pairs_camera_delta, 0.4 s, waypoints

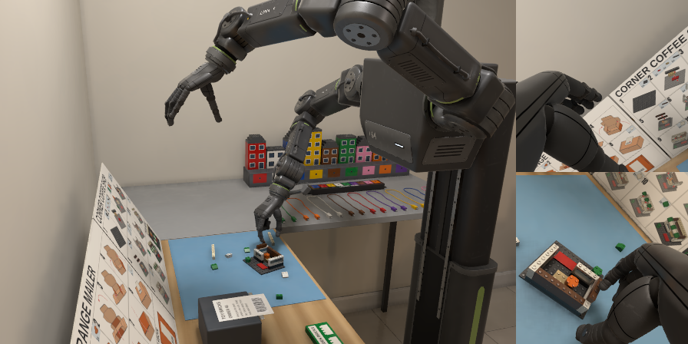R 34 184 1298, 7 98 20, -83 17 -53, 28, tips 12 12 105, 12 67 105, 6 37 62, -8 33 55, -18 33 50. L -131 -110 927, -1 96 29, 96 -7 27, 81, tips 13 10 103, 18 -89 104, 3 -90 105, -11 -90 102, -24 -88 86. Base. Camera 1412, 1 -96 -29

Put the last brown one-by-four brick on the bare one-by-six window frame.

R: position x=-7 y=-14 z=+32 rotation rx=+1.1 ry=-28.4 rz=-5.9 grip=+4 thumb thumb_x=+0 thumb_y=-3 thumb_z=+0 index index_x=+0 index_y=+3 index_z=+0 middle middle_x=+0 middle_y=+0 middle_z=+0 ring ring_x=+0 ring_y=+1 ring_z=-1 little little_x=+0 little_y=+0 little_z=+0 | L: position x=+0 y=+0 z=+0 | base forward=+0 left=+0 turn_left=+0.0
